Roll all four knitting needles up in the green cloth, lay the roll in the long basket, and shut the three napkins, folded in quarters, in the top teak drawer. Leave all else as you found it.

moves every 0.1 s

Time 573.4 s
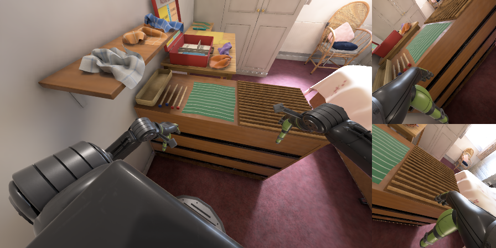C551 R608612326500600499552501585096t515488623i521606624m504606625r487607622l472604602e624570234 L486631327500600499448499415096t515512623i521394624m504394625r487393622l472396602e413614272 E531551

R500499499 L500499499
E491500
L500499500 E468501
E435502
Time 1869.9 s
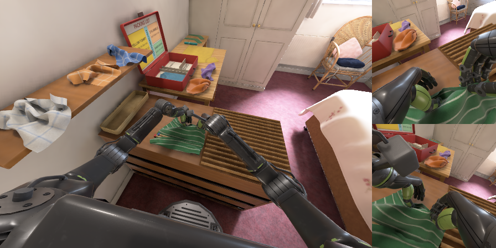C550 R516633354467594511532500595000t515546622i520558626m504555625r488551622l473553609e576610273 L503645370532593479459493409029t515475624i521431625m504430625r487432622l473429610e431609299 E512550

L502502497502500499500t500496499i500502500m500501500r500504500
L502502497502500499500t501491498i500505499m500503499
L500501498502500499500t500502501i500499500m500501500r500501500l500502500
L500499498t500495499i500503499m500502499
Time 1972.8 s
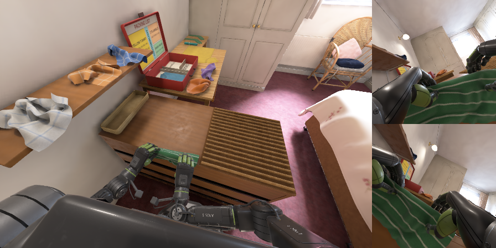C550 R494649313499556583518418555043t515518624i521576625m504576625r487577621l473579609e565625252 L464646323553556564482581444000t516457622i521441625m504445624r488438620l472439609e395607224 E512550

R495502503500498501500t500496500i500504500m500504500r500504500l500504500e496499505
R495501503500498501500
R495501503t500496500i500503500m500503500r500503500l500503500
R496501502500499501500m500502500r500502500
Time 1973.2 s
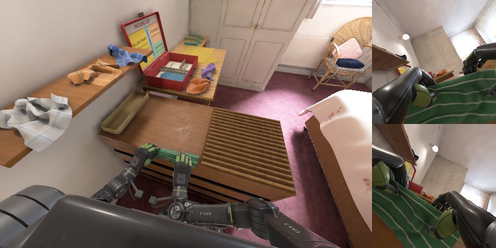C550 R491650314496555583518418555051t515514624i521580625m504580625r487580621l473583610e563624254 L464646323553556564482581444000t516457622i521441625m504445624r488438620l472439609e395607224 E512550

R498500502
hold
hold
R501500500
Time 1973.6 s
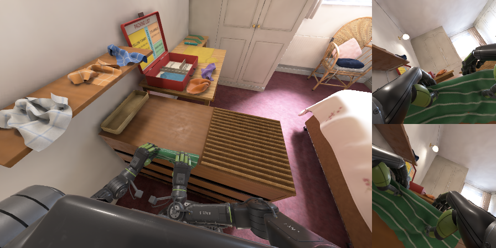C550 R491650314495555583518419555053t515513624i521580625m504581625r487581621l473583609e563624254 L464646323553556564482581444000t516457622i521441625m504445624r488438620l472439609e395607224 E512550

hold
hold
hold
hold
Lt499508503i500499501m500500502r499501501l500503500
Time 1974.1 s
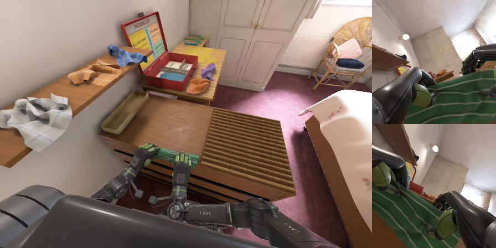C550 R491650314495555583518419555053t515513624i521580625m504581625r487581621l473583609e563624254 L464646323553556564482581444000t516457622i521441625m504445624r488438620l472439609e395607224 E512550

Lm500502502r499502501l500505500
R500499501499500501500 Lm500503501r500503501
R500498501496500502500 Li500500499m500505500r500504500l500505500
R501497502492500503500t500501500i500499500m500499500r500499500l500499500 Lm500505500r500505500l500505500
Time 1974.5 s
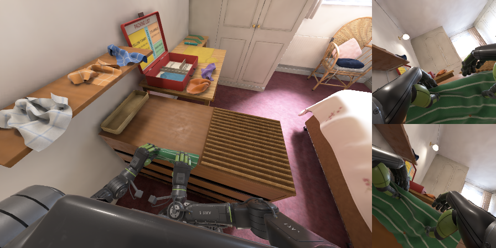C550 R491650314495557582519420557053t515513624i521580625m504581625r487581621l473583609e563624254 L464646323553556564482581444006t515465625i521440626m504448626r488441622l472444609e395607224 E512550

R501497502490500503500 Lm500505500r500505500l500505500
R501496503489500504500t500502500l500499500 Lt501492498i500503500m500501499r500507500l500502500
R501496503488500504500t500501500m500499500r500499500l500499500 Lt502482494i500508498m500503497
R501497503488500504500t500502500r500494500l500494500e505497504 Lt503474489i500513495m500505496r500504500l500501500
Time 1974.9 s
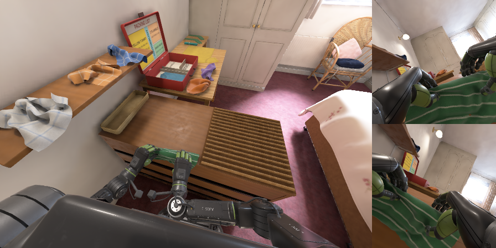C550 R491649315491570571523432570051t515514624i521580625m504580625r487580621l473582610e565624254 L464646323553556564482581444002t515463624i521441625m504450625r487449622l472448609e395607224 E512550

R501497503488500504500i500499500 Lt503474489i500514495m500506497
R501497503489500503500 Ll501502500
R501498502491500503500t500501500m500499500r500497500l500498500 Lm501506497
R501498501493500503500t500501500
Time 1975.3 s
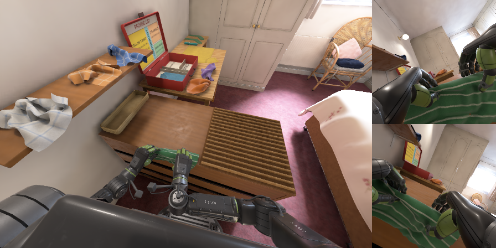C550 R491649316487580559526445579048t515516624i521579625m504579625r487576622l473576609e567623255 L464646323553556564481581444000t516462624i522442625m504451625r487450622l473447610e395607224 E512550

R501499501494500502500t500501500 Li498513495r500501500l500503499
R501499501495500502500t500504500i500495500m500495500r500499500l500501500
R501499501496500502500
R501499500496500501500t500502500i500499500m500499500r500496500l500498500
